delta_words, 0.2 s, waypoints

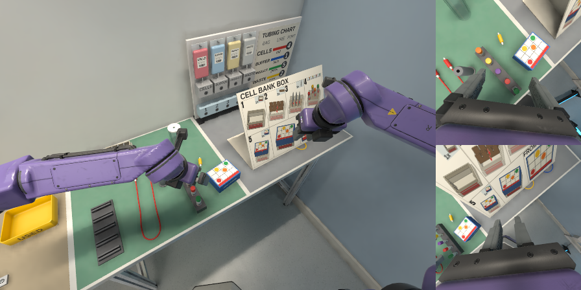R 247 392 387, 1 91 42, 100 0 -1, 28. L -83 495 316, 16 90 41, 93 1 -38, 94. Base. Camera 625, 0 75 66, 100 0 0

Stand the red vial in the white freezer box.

R right 0 L right 2 down 3 near 6 tipnear 2 B500500500
